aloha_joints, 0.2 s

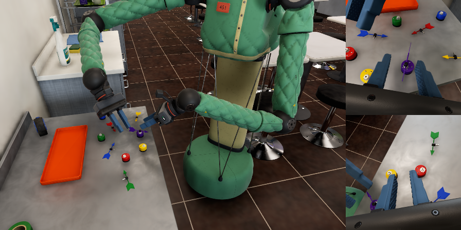R joints 64 53 -82 102 -79 43 -44, 774 -155 112, 14 69 -71, 98 -20 0, 22. L joints 17 13 -38 112 39 -62 153, 678 -131 80, 38 -73 -56, -92 -38 -14, 42. Torso joints 760. Camera 1257 354 639, -70 -43 -57, -52 85 0
[0.298, 0.228, -0.657, 1.959, 0.677, -1.089, 2.673, 0.38, 1.122, 0.919, -1.440, 1.785, -1.377, 0.751, -0.763, 0.20, 0.760]

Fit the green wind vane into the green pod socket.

[0.323, 0.252, -0.684, 1.979, 0.606, -1.051, 2.601, 0.38, 1.118, 0.857, -1.469, 1.734, -1.513, 0.616, -0.564, 0.20, 0.759]
